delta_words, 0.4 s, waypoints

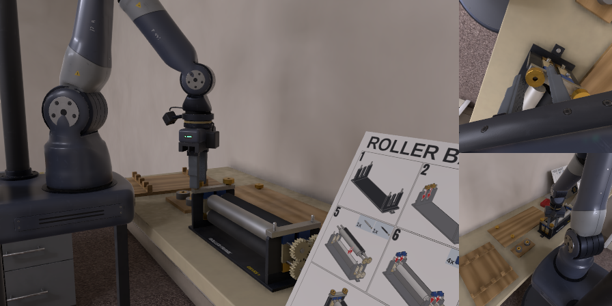R -69 220 908, -1 100 0, 29 0 96, 34. Base. Camera 337, 0 17 99, 100 0 0

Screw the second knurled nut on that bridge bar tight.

R left 1 cw 25 close 20 B500500500
